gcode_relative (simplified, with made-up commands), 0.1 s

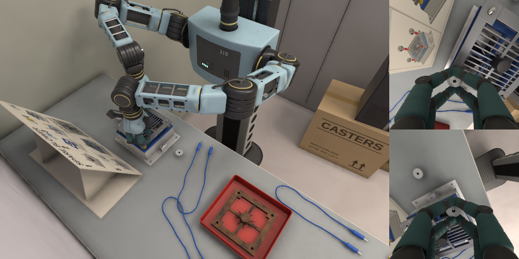R 392 -144 109, 0 0 -100, -89 45 0, 0, tips 19 -3 130, 19 4 129, -19 7 131, -19 -2 128. L 515 -21 109, 0 0 -100, -90 -43 0, 0, tips 19 3 128, 19 -5 130, -19 -2 129, -19 6 130. Base. Camera 786 460 806, -47 -41 -78, -63 78 -3

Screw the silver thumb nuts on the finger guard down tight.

T1 G91 G1 X0.0 Y0.0 Z0.0 A0.0 B0.1 C-12.3 S0.2
T1 M100 (middle) 0.0 -0.4 -1.1
T2 G91 G1 X0.0 Y-0.2 Z-0.3 A0.0 B-0.1 C-12.5 S0.0
